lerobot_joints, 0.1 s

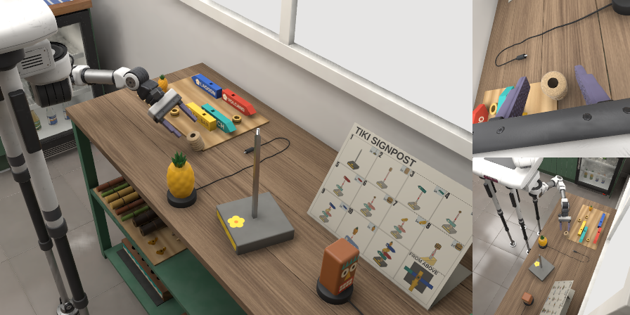R joints -83 70 101 143 105 45 31, 600 -130 103, 34 -74 -58, -93 -17 -34, 68. Torso joints 676. Base. Camera -100 -1319 1035, 48 63 -61, 80 -60 1
{"j1.pos": -82.9, "j2.pos": 69.7, "j3.pos": 101.2, "j4.pos": 142.7, "j5.pos": 105.3, "j6.pos": 45.0, "j7.pos": 31.5, "grip.pos": 61, "t1.pos": 675.8, "forward.pos": 0.0, "left.pos": 0.0, "turn_left.pos": 0.0}

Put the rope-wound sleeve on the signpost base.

{"j1.pos": -81.8, "j2.pos": 69.1, "j3.pos": 102.4, "j4.pos": 141.0, "j5.pos": 106.3, "j6.pos": 44.6, "j7.pos": 31.9, "grip.pos": 61, "t1.pos": 675.7, "forward.pos": -0.1, "left.pos": 0.0, "turn_left.pos": 0.0}
